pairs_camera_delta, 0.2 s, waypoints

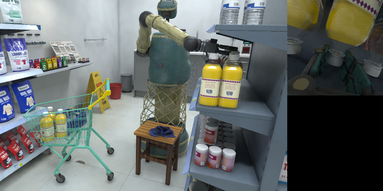R 491 -244 1124, 95 23 -21, 26 -26 93, 39. Base. Camera 1195, 2 -96 -29

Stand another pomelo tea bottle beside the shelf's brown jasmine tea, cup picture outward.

position x=+3 y=+3 z=+1 rotation rx=+0.0 ry=+0.3 rz=-0.3 grip=-39 | base forward=+0 left=+0 turn_left=+0.0
